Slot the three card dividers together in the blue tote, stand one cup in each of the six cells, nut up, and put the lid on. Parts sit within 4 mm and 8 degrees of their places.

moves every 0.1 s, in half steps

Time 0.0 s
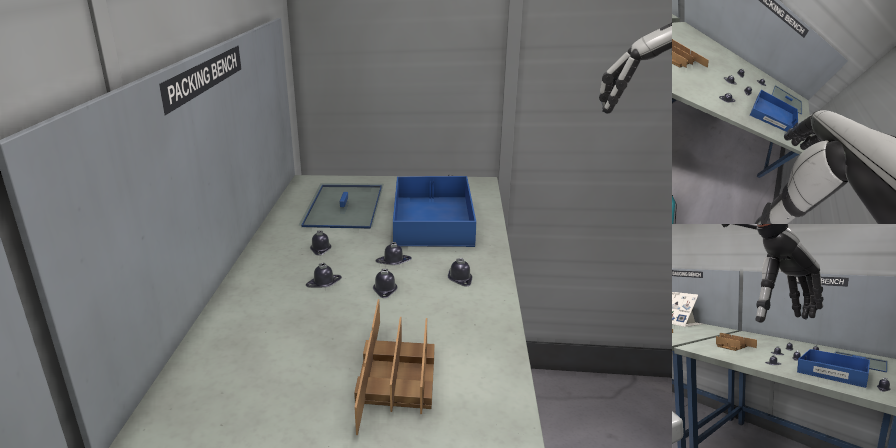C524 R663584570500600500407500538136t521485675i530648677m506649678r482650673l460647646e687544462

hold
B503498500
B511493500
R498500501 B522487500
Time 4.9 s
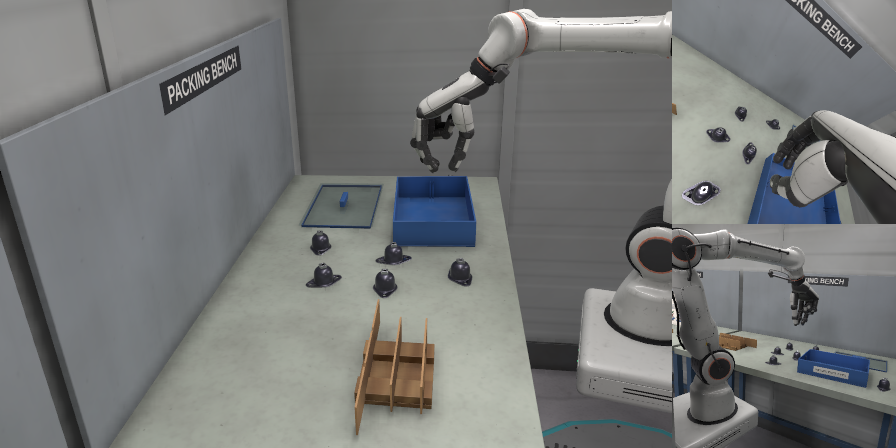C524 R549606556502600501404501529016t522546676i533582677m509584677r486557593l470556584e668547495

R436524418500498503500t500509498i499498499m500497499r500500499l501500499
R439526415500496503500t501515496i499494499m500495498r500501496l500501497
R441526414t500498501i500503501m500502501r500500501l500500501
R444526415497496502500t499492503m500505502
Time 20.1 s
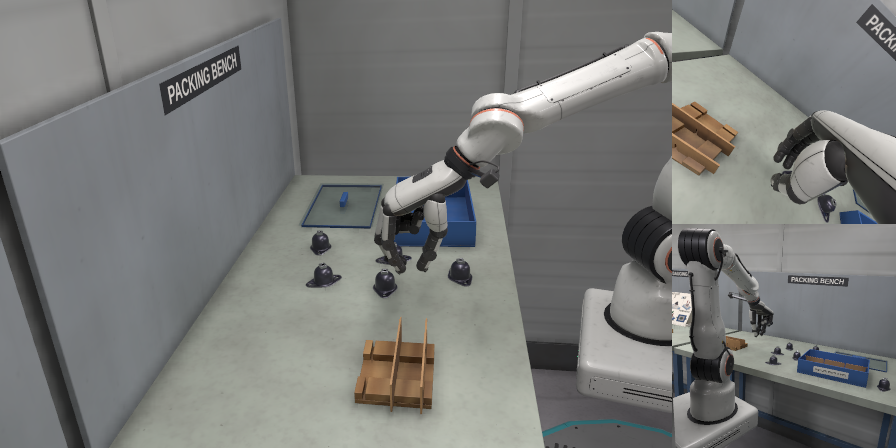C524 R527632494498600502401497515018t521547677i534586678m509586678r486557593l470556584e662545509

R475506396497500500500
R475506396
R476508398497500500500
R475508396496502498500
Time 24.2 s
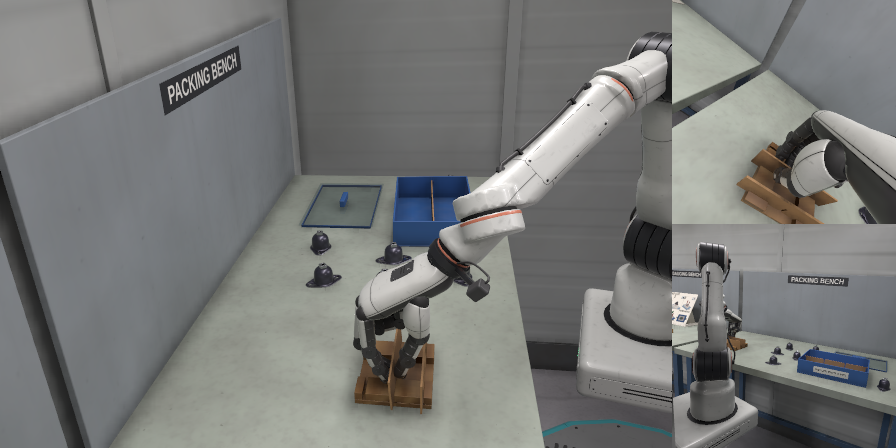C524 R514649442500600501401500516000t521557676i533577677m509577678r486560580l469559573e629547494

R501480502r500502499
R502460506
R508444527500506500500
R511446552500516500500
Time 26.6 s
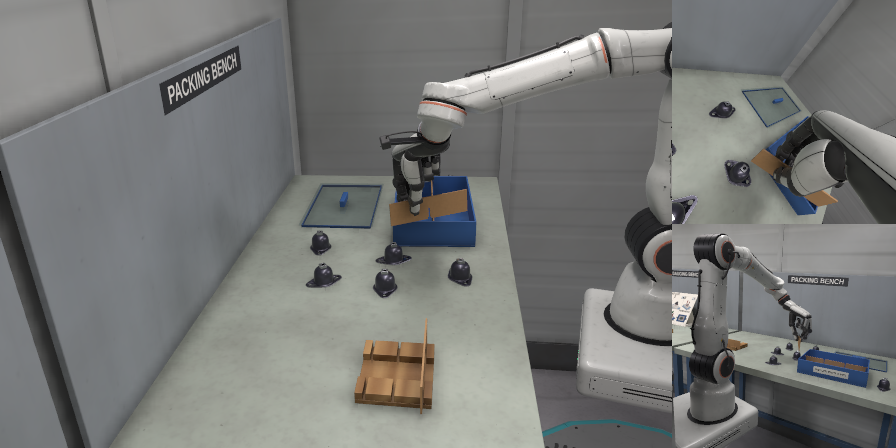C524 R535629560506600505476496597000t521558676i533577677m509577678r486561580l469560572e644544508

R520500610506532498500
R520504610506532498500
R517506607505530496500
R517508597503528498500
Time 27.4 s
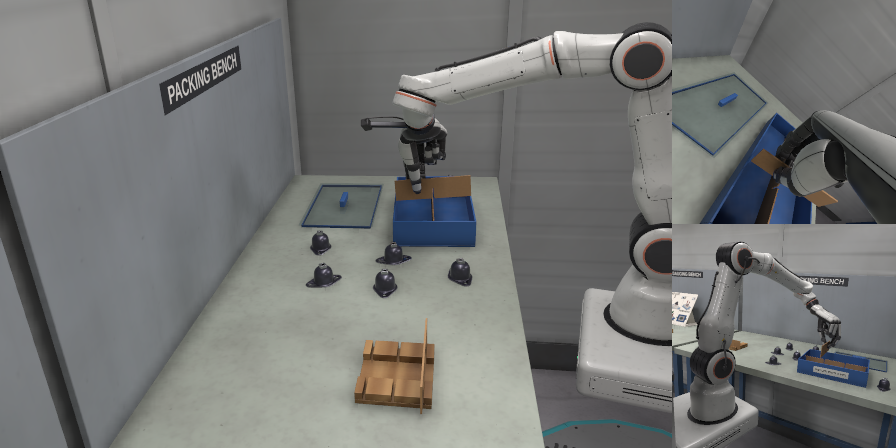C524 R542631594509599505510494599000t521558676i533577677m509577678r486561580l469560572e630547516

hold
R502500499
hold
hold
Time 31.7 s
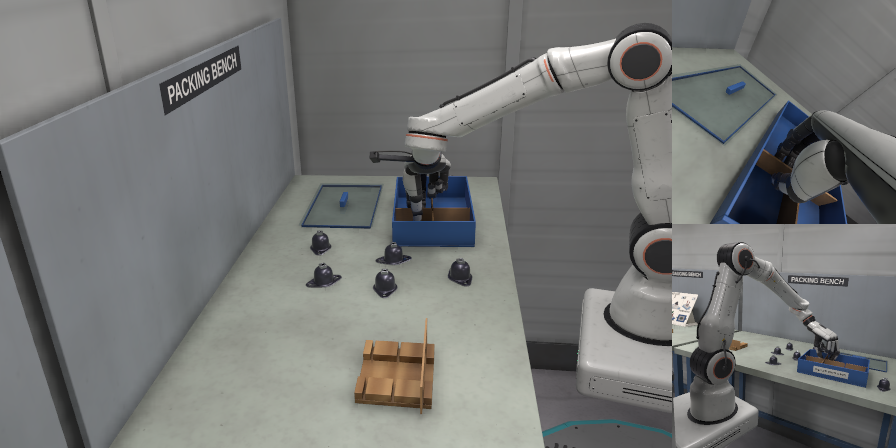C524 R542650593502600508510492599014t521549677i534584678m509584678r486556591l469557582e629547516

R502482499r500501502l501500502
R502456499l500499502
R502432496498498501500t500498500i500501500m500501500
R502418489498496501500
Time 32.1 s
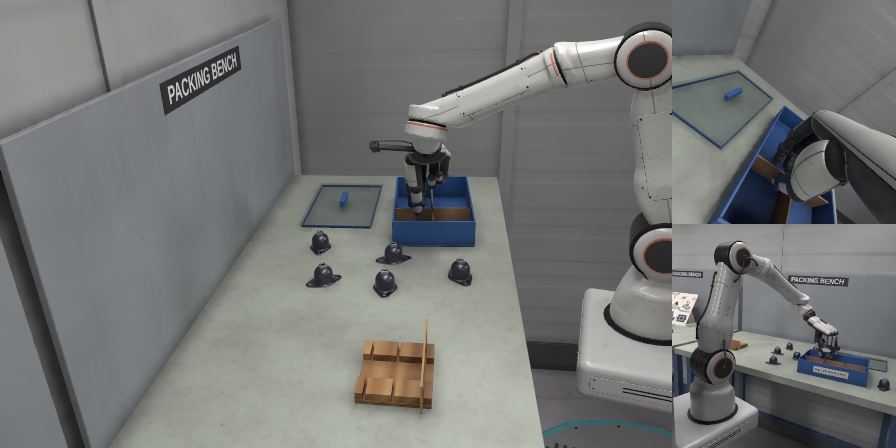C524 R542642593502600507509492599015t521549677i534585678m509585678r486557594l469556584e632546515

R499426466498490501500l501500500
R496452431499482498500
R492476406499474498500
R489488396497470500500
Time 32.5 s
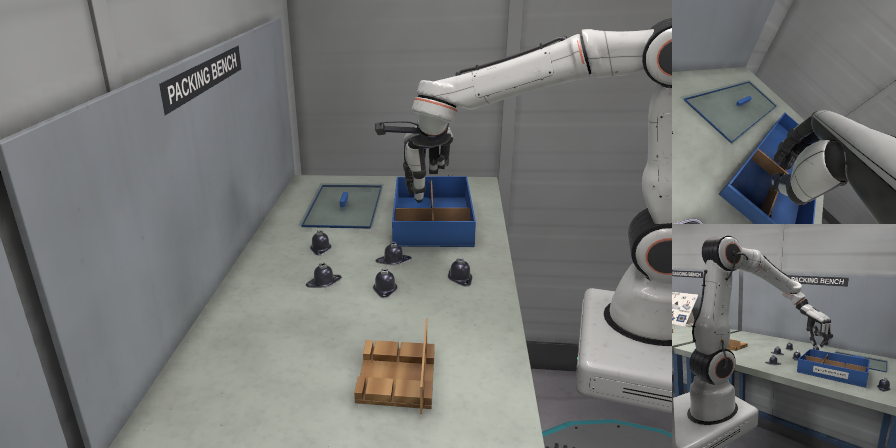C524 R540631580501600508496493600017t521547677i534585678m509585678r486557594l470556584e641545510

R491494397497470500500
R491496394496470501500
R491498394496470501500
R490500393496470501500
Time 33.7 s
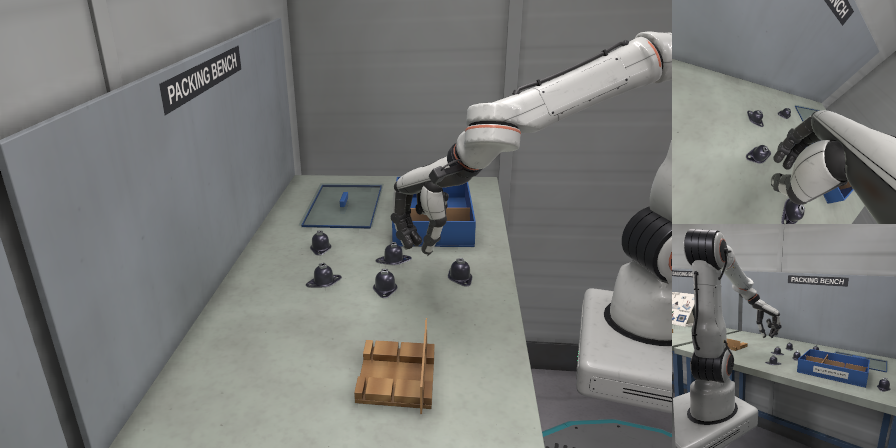C524 R533630511498600505434495575017t521547677i534585678m509585678r486557594l470556584e658545509

R488506394496470498500
R488506394496470498500
R489508396494470499500
R489508396494470499500
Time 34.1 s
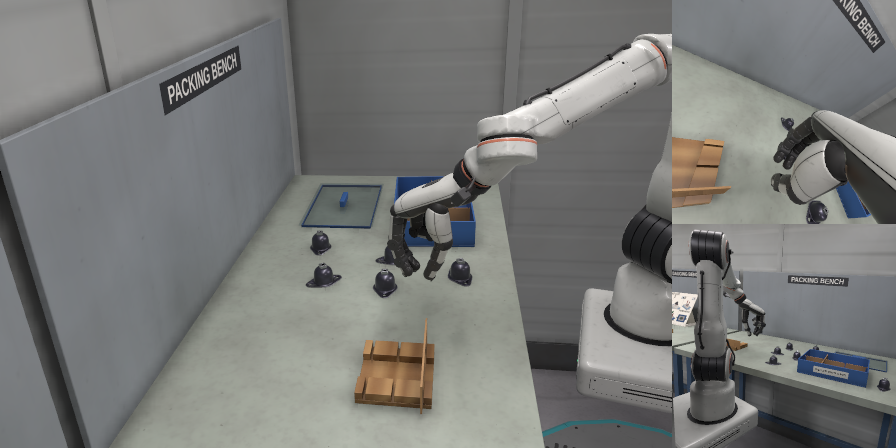C524 R531632490499600504421497561017t521547677i534585678m509585678r486557594l470556584e654544509

R490508393496468498500
R489508396496468498500
R489512396494470499500
R489512396494470499500
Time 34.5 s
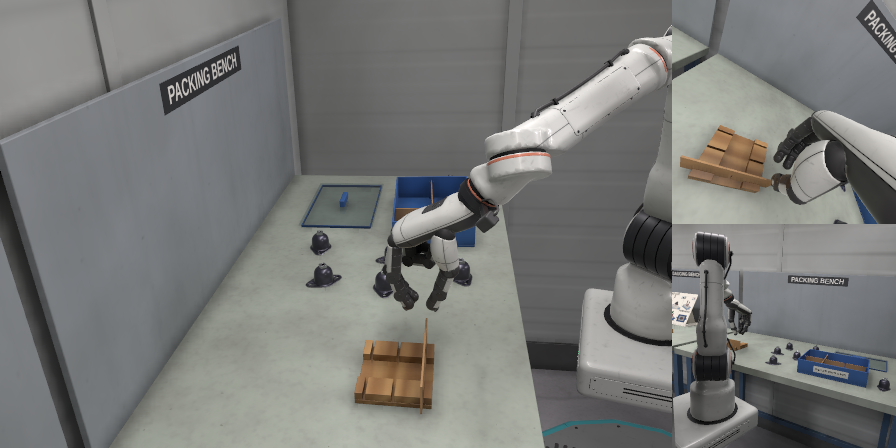C524 R528633467500600503409499542017t521547677i534585678m509585678r486557594l470556584e647544506

R489512398497470500500
R490514403497472500500
R493514420494478499500
R494512449494484499500
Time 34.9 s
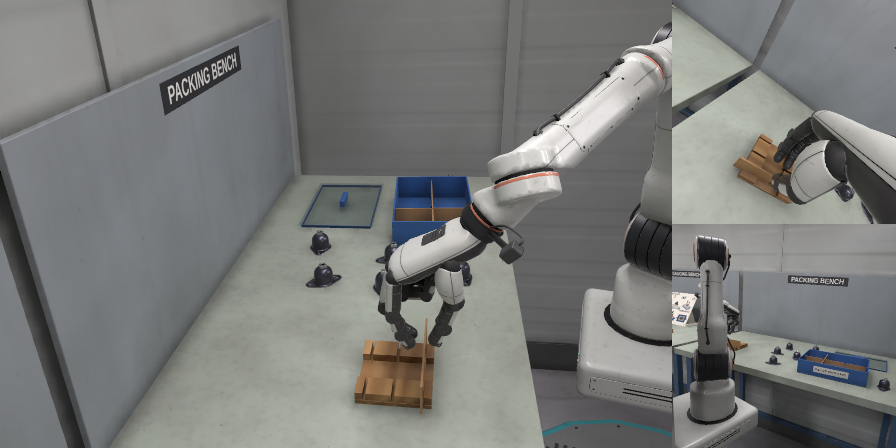C524 R526637444501600502402500521017t521547677i534585678m509585678r486557594l470556584e640545500

R498510474
hold
R500500500
hold
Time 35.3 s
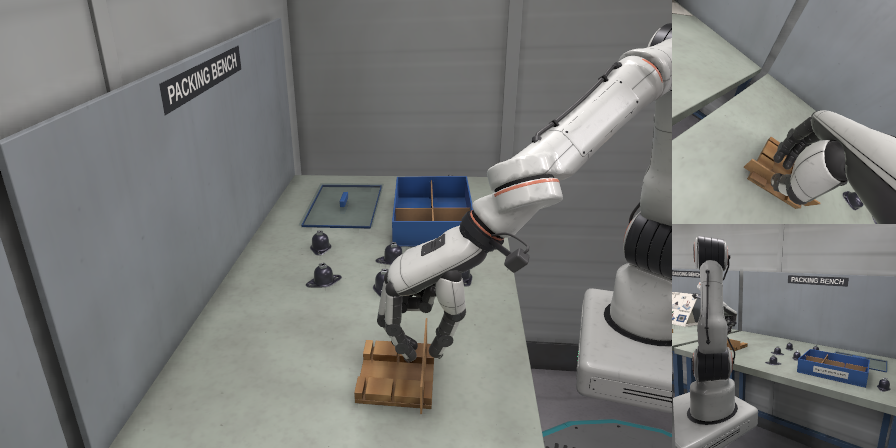C524 R526638440501600501401501517017t521547677i534585678m509585678r486557594l470556584e638545499

hold
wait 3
R502500503
hold
hold
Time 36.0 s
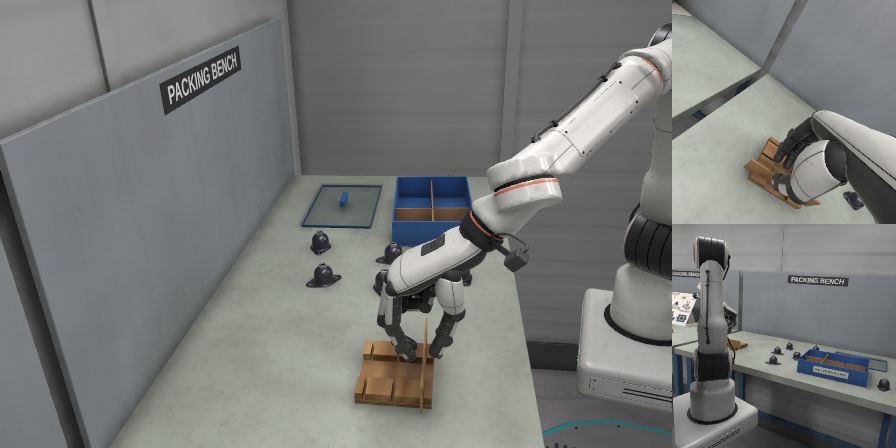C524 R526638440501600500401500517017t521547677i534585678m509585678r486557594l470556584e639545499

hold
R501512502
R501526502
R501538502
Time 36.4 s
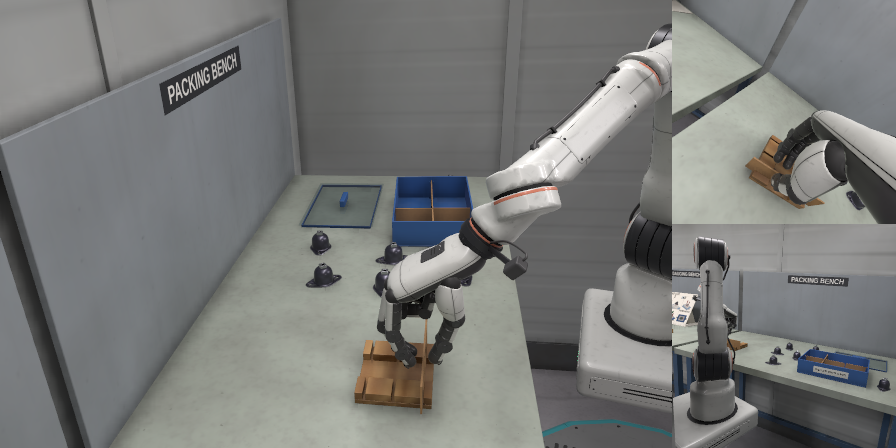C524 R525641440501600500401501517017t521547677i534585678m509585678r486557594l470556584e638545499

R501540502
R501534502
R501522502t501503500i500498500m500497500
R501512502t501506500i500496500m500494500
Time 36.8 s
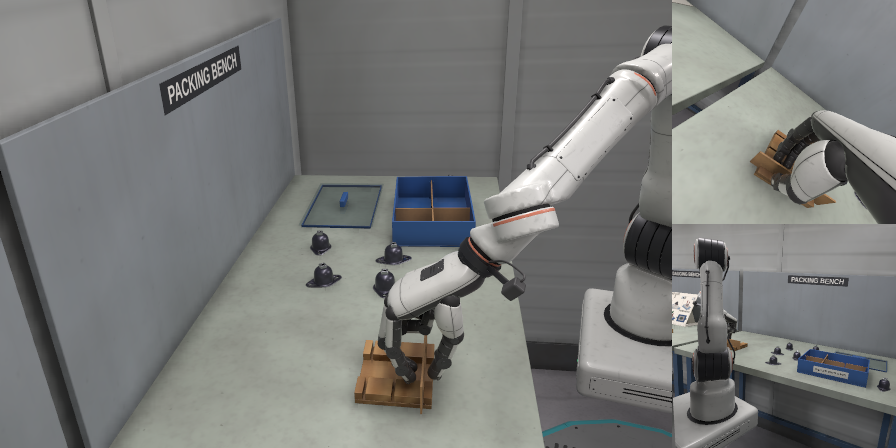C524 R526649440501600500401501517014t521549677i534584678m509584678r486557594l470556584e636546497

R501504502i500496500
R501500502t500505500i500495500m500494500
Rt500505500i500495500m500494500
Rt500505500i500495500m500494500
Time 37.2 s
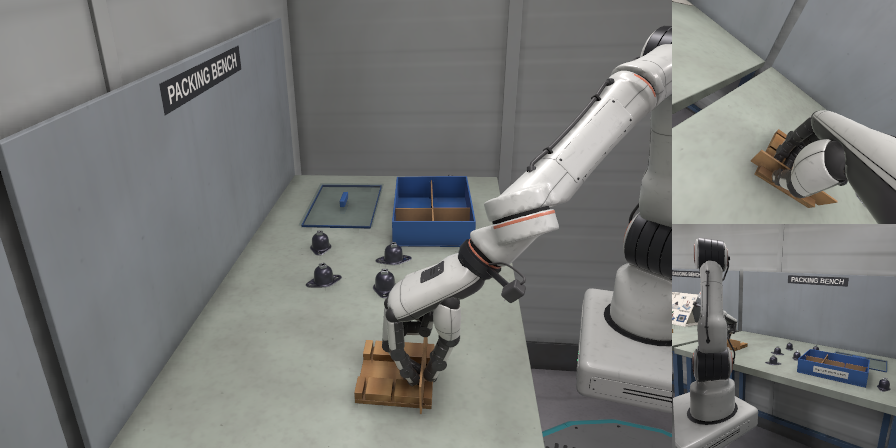C524 R525649440501600500401501517001t522555677i534578678m509577679r486557594l470556584e636546497

Rt500500499i500495500m500499499
Rt500504498i500499499m500497498
Rt501511496i499497498m499494497r500501498l500500498
Rt501518495i498495498m499492497r500500496l501500496
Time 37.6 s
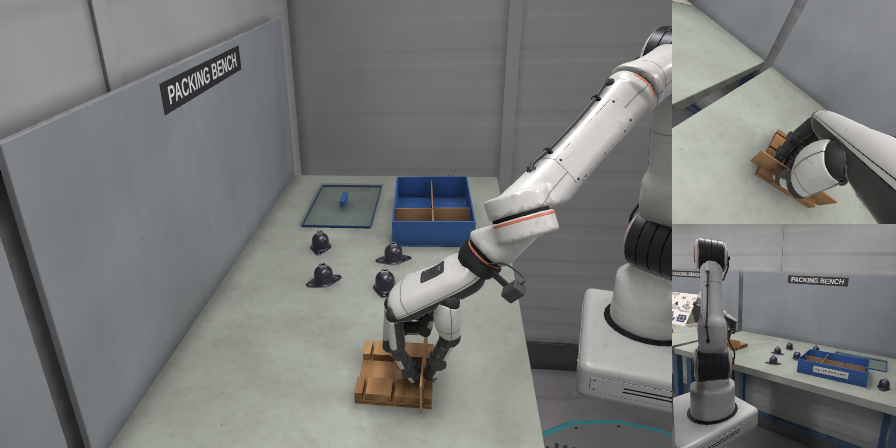C524 R525649440501600500401501517000t522556676i534576677m509576678r486557592l470556583e636546497

Rt502519494i498493498m499491496r500500496
Rt502517494m499490495r500500496l501501496
Rr500500496l501501496
R501496502r500501496
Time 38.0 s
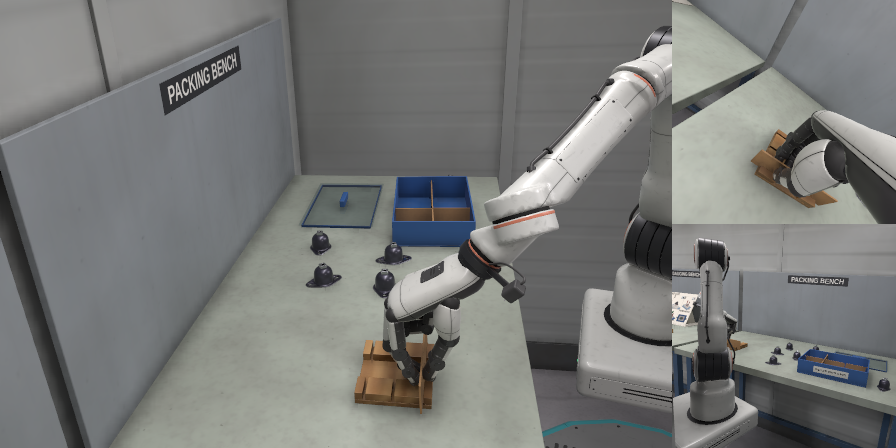C524 R525649440501600500401501517000t521557676i533576678m508576678r486557587l470557578e636546497

R501480502r500501496l500501497
R502460506r499501496l500501497
R505448526500504500500
R508446554500512500500r499501497l500501497
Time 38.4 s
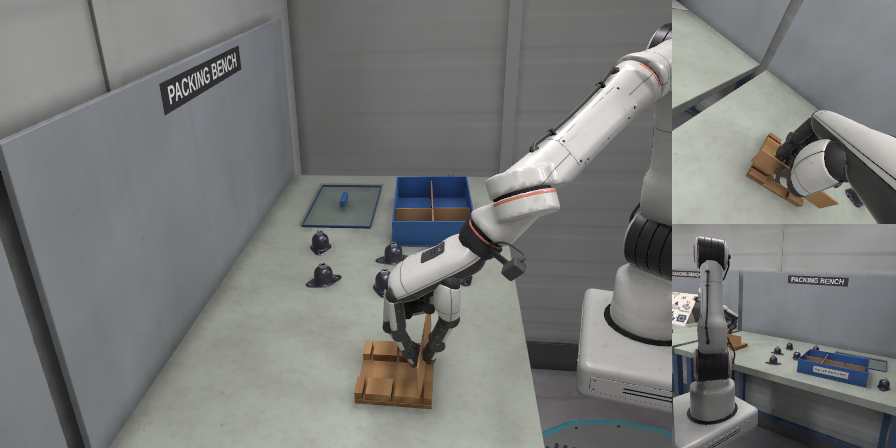C524 R526641444500600500402500519000t521557676i533576678m508575678r486558583l470558574e639545499

R510458580503520500500
R511472599503524500500
R513482608503526500500i498493497r500502499l500501499
R513486610503526500500
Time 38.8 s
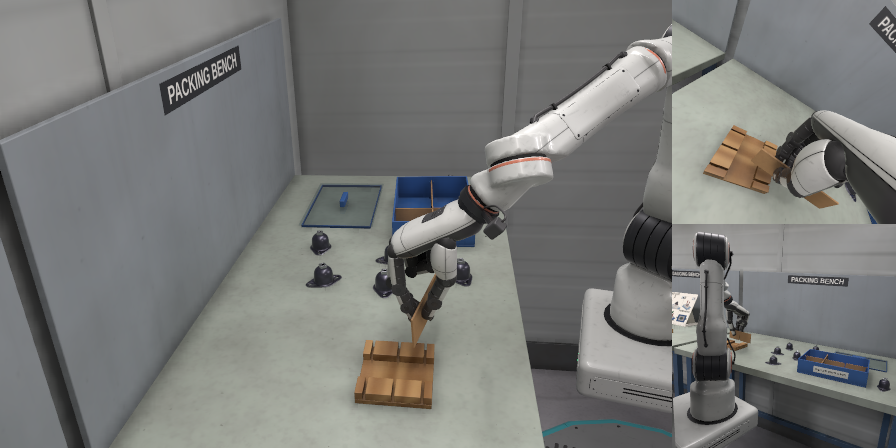C524 R528635465499600501407499537000t521557676i533576678m508575678r486559580l469559572e647544506

R514488612504528499500
R514488612504528499500t501516495r500502499
R514490612504528499500
R513490615504528499500
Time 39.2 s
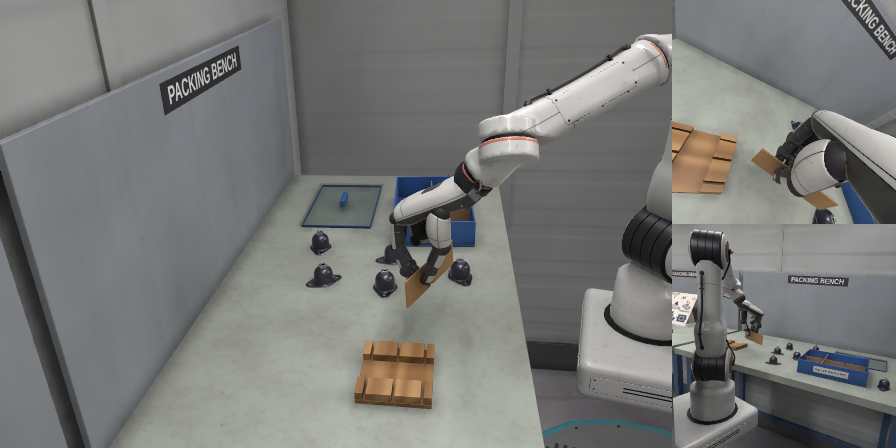C524 R531633489500600502416499555000t521557676i533577678m508575678r486561579l469560572e655544509

R513492615504528499500
R513492615506528501500
R514494612507528500500
R514496612506528498500
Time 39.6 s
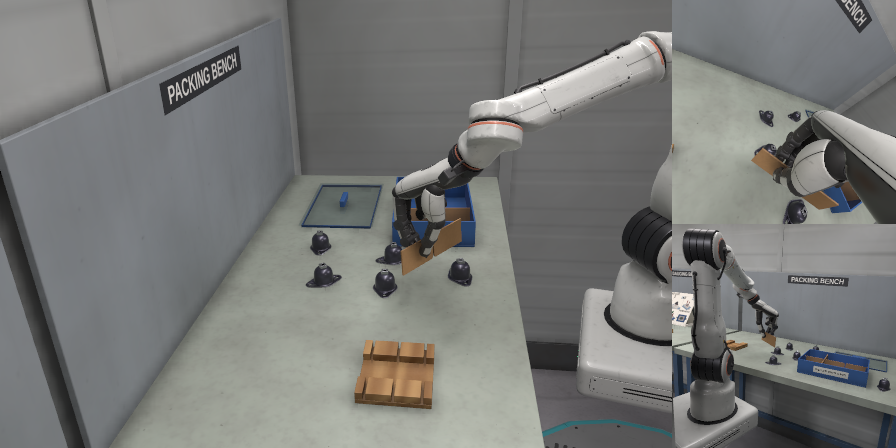C524 R534631513501600503429498571000t521557676i533577678m508575678r486561579l469560572e660545509

R512496613506528498500
R512494613507528500500
R512496613507528500500
R513496615504530499500
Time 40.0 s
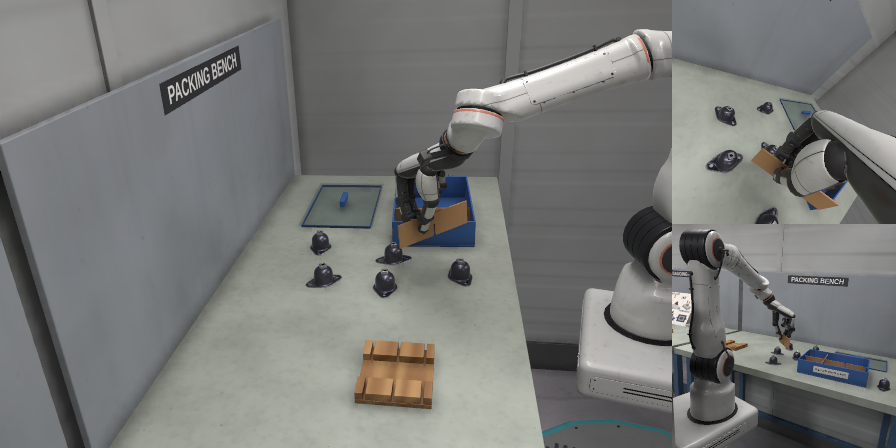C524 R536630538502600505445497584000t521557676i533577678m508575678r486561579l469560572e659545507

R512496613504528499500
R512496613506528498500
R513500610506528498500
R512498613507528500500
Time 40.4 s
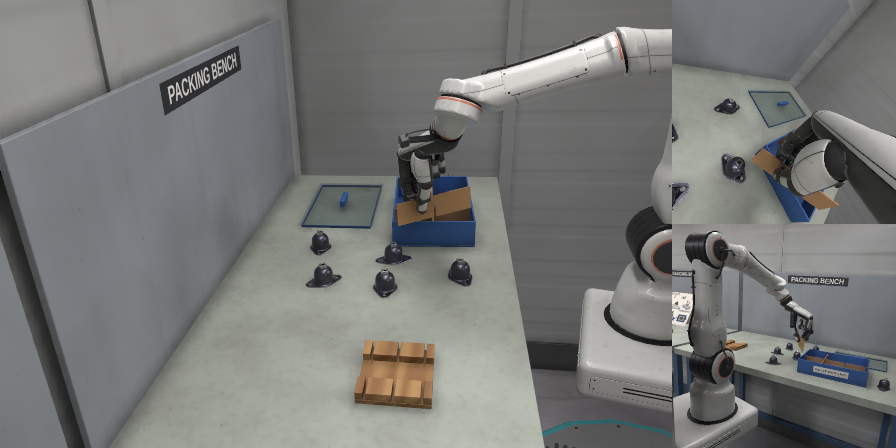C524 R539630559504600505462497592000t521557676i533577678m508575678r486561579l469560572e653544506

R512498613506528498500
R513498615506528498500
R512500613504528499500
R511500612504528499500
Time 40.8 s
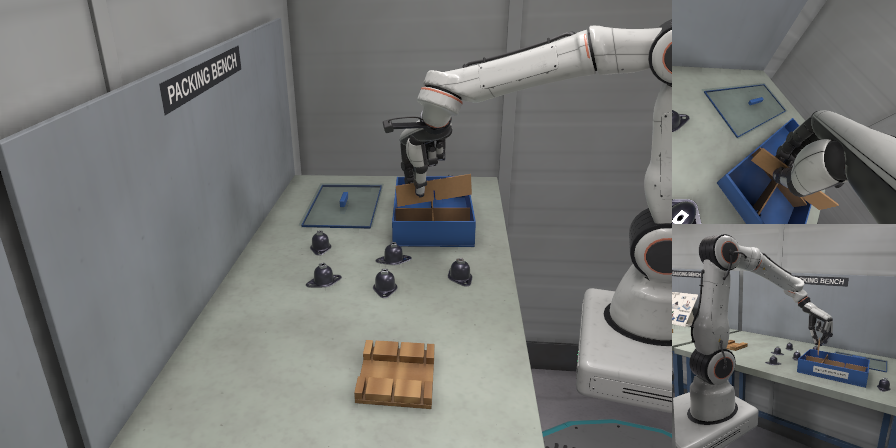C524 R541629583506600505481496598000t521557676i533577678m508575678r486561579l469560572e642544510

R513502615506528498500
R512504613506528498500
R511504609506526498500
R511506599504524499500
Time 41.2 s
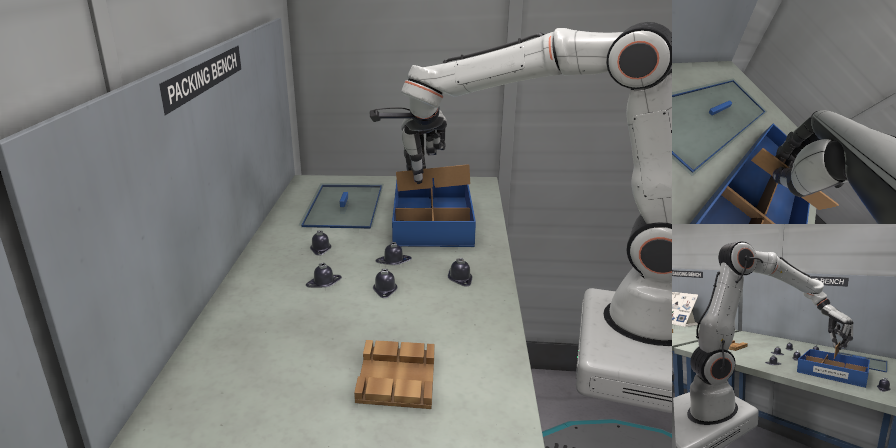C524 R544630610509599505503495600000t521557676i533577678m508575678r486561579l469560572e630547518

R509508573504518499500
R505508544504512499500
R502504519
hold
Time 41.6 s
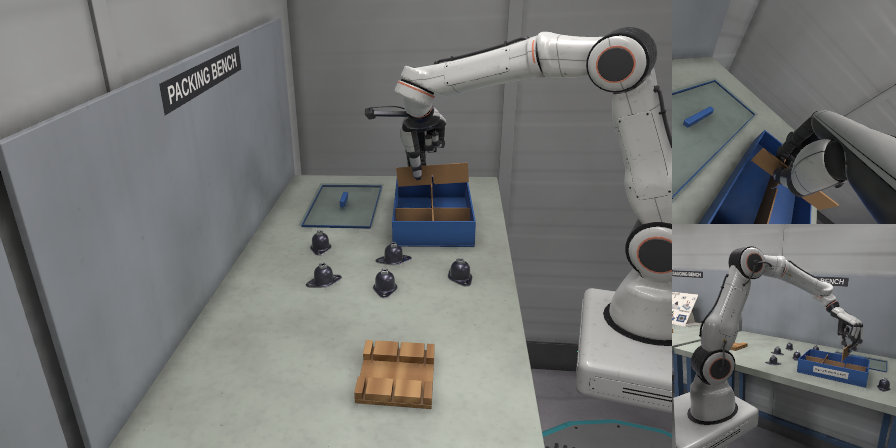C524 R545632618510599505511494599000t521557676i533577678m508575678r486561579l469560572e624549524

hold
hold
hold
hold
Rt500516494i499492497m500491496
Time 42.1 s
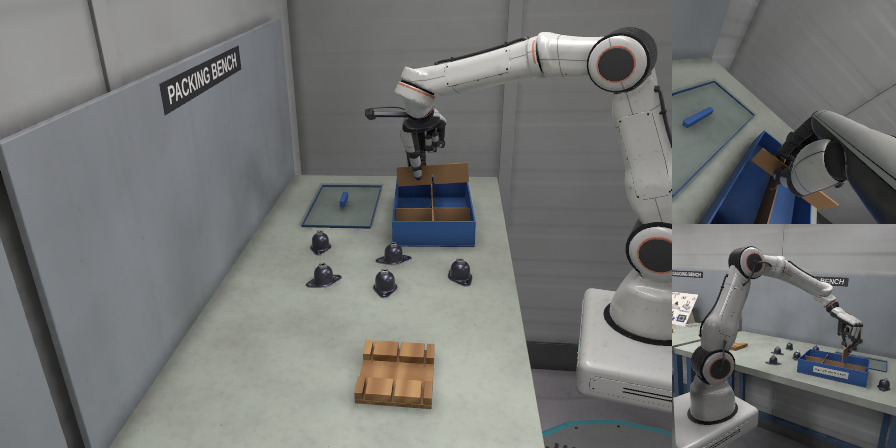C524 R545632618510599506511493599000t521557676i533577678m508575678r486561579l469560572e624549524

hold
hold
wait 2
R503498498
hold
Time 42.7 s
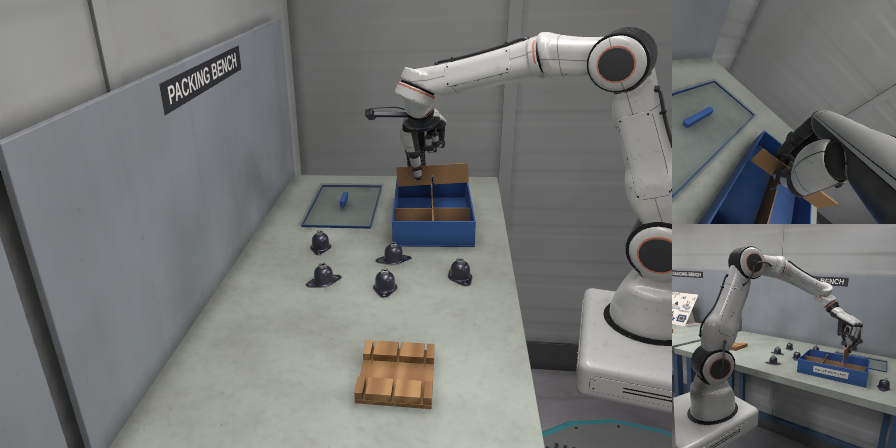C524 R545632618510599506511493599000t521557676i534576678m509575678r486561579l469560572e625549524

hold
hold
R502508499497496500500
R502518499497492500500
R500520500
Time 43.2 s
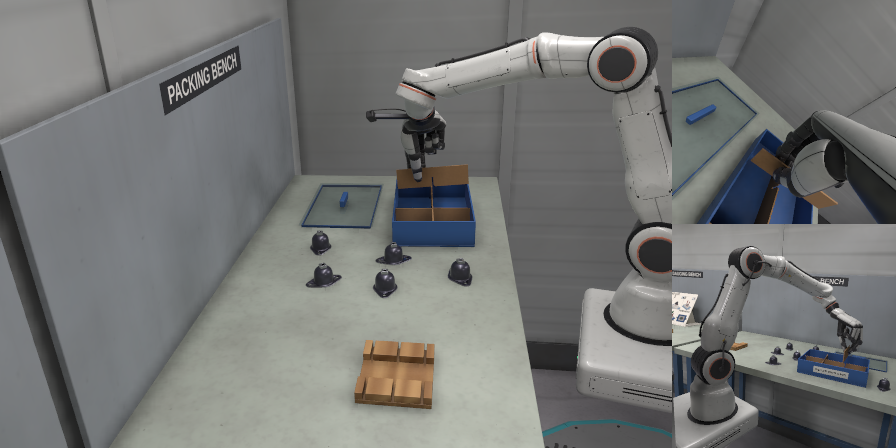C524 R545633618510599505509494599000t521557676i534576678m509575678r486561579l469560572e625549524

R497514500
R496508498500500503500
R499508498501500504500
R504506499502500509500
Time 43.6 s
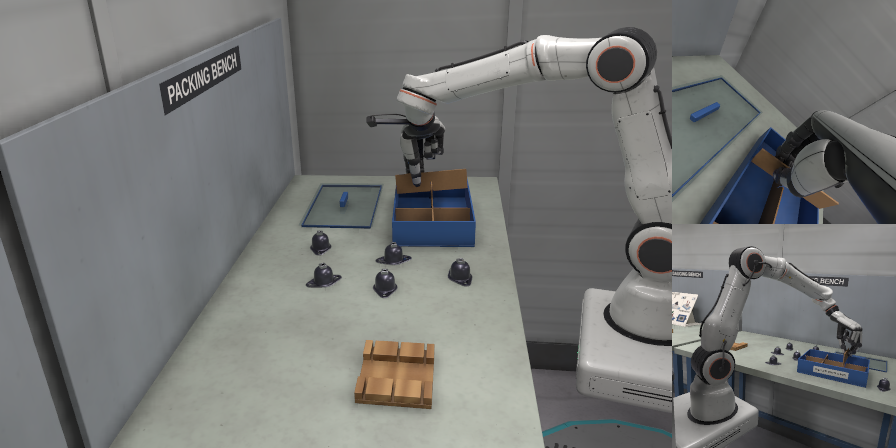C524 R544637618508600505507494600000t521557676i534576678m509575678r486561579l469560572e624549524

R506508498502500509500
R506510498502500509500
R504516499500500507500
R504520499501500504500
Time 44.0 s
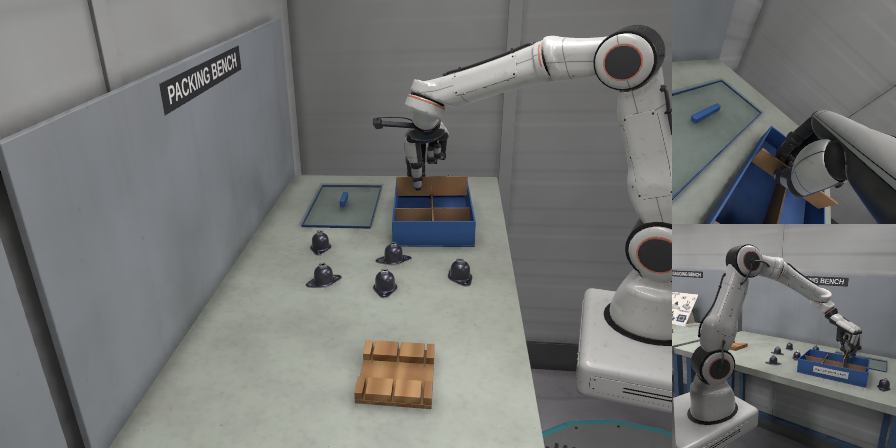C524 R545639618503600506508494600000t521557676i534576678m509575678r486561579l469560572e627548523

R504526499
R502530499
R502532499
R502528499
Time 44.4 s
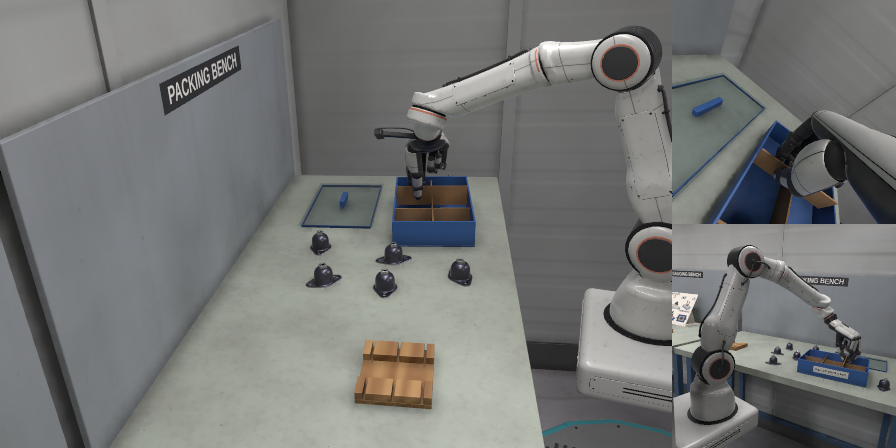C524 R545646618502600506508494600000t521557676i534576678m509575678r486561579l469560572e626549524

R503524500
R502516499
R502510499
R502504499
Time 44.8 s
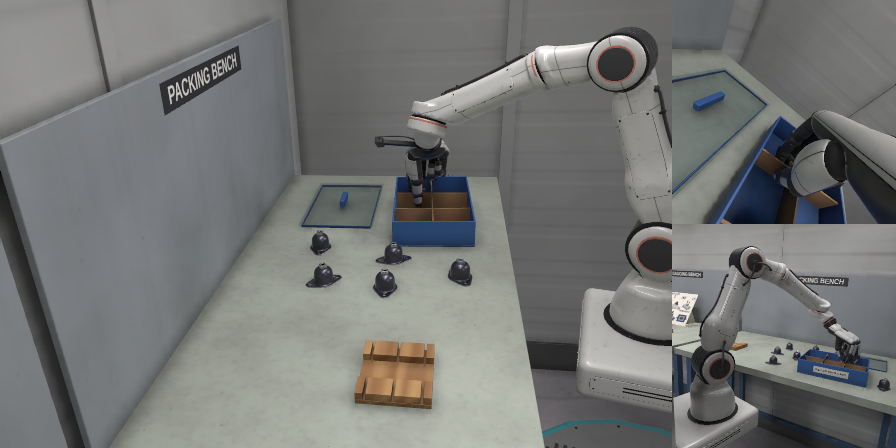C524 R545650618502600506508494600000t521557676i534576678m509575678r486561579l469560572e625549524

hold
hold
Rt500508498i499496499m499495498
R502496499t499500500i500499500m500499500
Rt500499500i500501500m500501500
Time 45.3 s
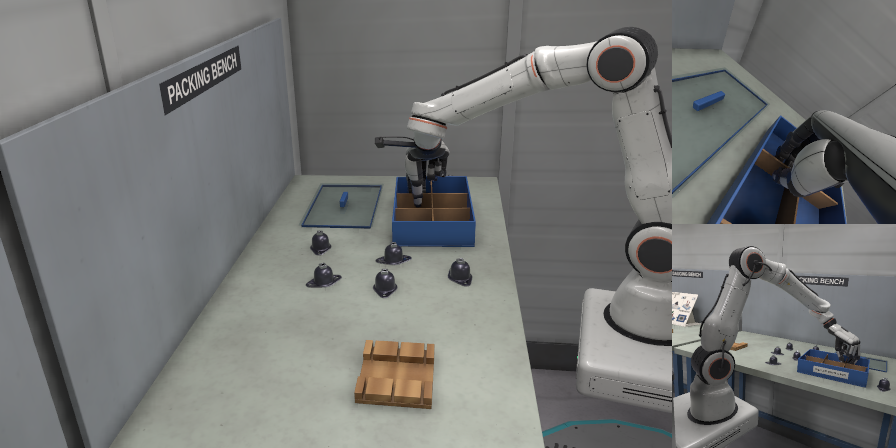C524 R545650618502600506508494600000t521556677i534577678m509576679r486561579l469560572e625549524

R502496499t500499500i500502500m500502500
R502482499t500499499i500503499m500502499
R502462499t500498500i500503500m500503500
R503438500497500500500t500494500i500506500m500507500r500497504l501498504
